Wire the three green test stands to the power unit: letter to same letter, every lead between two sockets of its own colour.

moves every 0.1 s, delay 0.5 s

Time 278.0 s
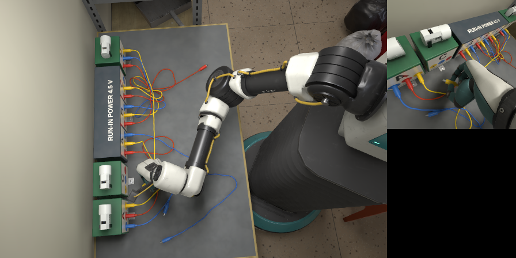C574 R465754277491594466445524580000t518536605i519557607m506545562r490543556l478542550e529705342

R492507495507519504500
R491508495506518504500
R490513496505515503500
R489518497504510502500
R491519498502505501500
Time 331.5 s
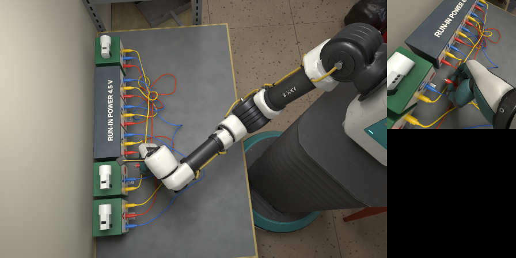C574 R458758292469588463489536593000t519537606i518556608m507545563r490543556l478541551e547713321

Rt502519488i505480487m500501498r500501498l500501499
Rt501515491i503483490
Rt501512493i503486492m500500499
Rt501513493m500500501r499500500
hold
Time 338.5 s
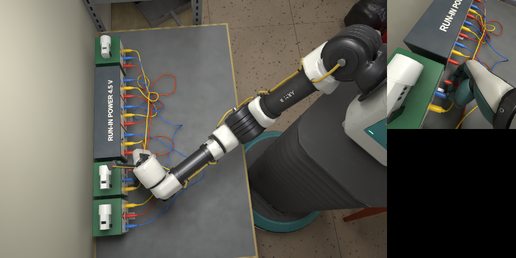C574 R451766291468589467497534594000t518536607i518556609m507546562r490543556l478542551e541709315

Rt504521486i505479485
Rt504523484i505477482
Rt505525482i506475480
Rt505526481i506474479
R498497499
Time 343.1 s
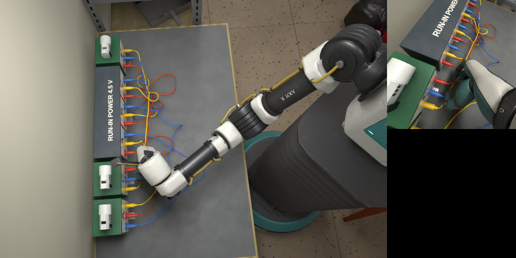C574 R457759293468589467496534594031t516516608i516578609m506544574r490541566l479539559e545712319

R528474501513489503500
R522479501510491502500
R517483500508493502500
R511489500505495502500
R506495500
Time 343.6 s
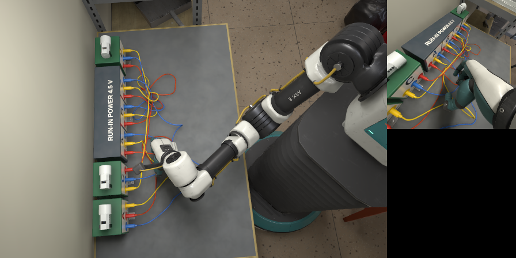C574 R473743296471593480478514597032t515515608i516579609m506544574r490541566l479539559e556718321

R502498500
hold
hold
hold
hold
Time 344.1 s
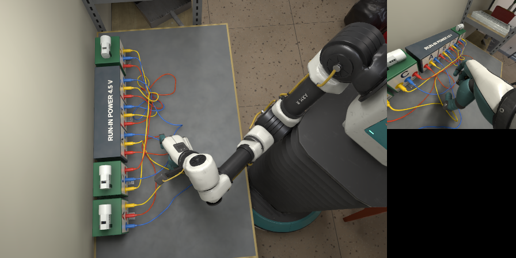C574 R482735296469595490465499594032t515515608i516579609m506544574r490541566l479539559e566721319

hold
hold
hold
hold
hold
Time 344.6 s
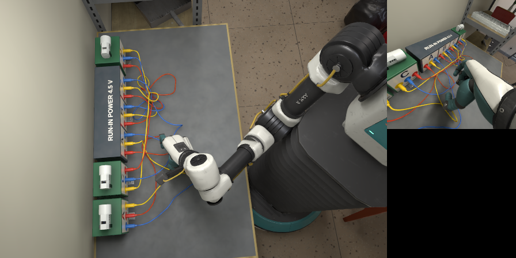C574 R482735297469595490465499594032t515515608i516579609m506544574r490541566l479539559e567721319

hold
hold
hold
hold
hold
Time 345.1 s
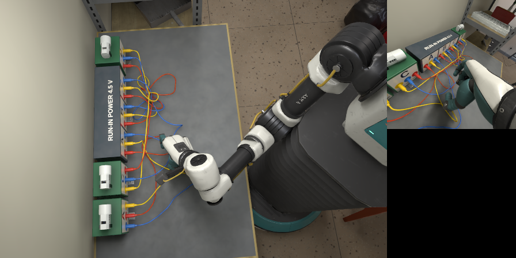C574 R482735296469595489465499594032t515515608i516579609m506544574r490541566l479539559e567721319

done
